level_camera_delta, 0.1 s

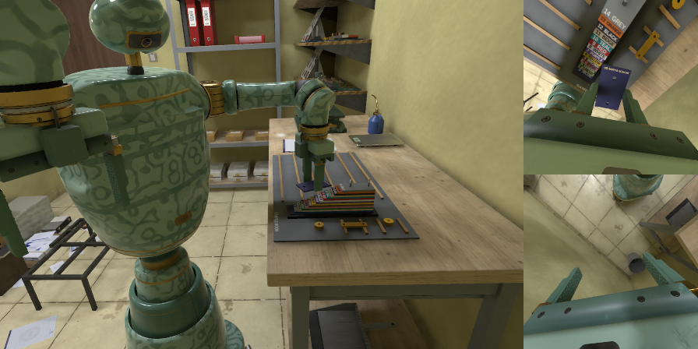R -232 180 312, 0 100 0, 56 0 83, 110. L 116 331 705, 0 100 1, 36 1 -93, 44. Base. Camera 463, -2 40 92, 100 5 0

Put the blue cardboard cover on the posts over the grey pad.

R500500500 L521495508500447500491 B500500500
